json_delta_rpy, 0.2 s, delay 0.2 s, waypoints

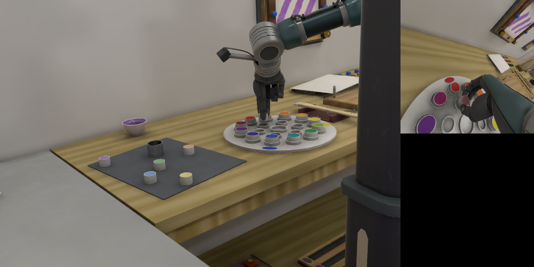R 499 -159 47, 0 1 -100, 82 -57 -1, 17, tips 15 32 124, 24 65 125, 6 64 125, -10 42 56, -22 42 51. Base. Camera -470 439 372, 87 -37 -31, -41 -91 -7

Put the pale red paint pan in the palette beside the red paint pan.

{"arm": {"position": {"x": -1.2, "y": 1.4, "z": -5.2}, "rotation": {"roll": -0.1, "pitch": -0.2, "yaw": 0.3}, "grip": 0.02, "thumb": {"thumb_x": 1.8, "thumb_y": 20.2, "thumb_z": -7.1}, "index": {"index_x": -1.7, "index_y": -10.2, "index_z": -3.0}, "middle": {"middle_x": -0.4, "middle_y": -9.1, "middle_z": -3.4}, "ring": {"ring_x": -0.1, "ring_y": -0.5, "ring_z": 0.5}, "little": {"little_x": 0.6, "little_y": -0.4, "little_z": 0.3}}, "base": {"forward": -0.1, "left": 0.0, "turn_left": 0.0}}
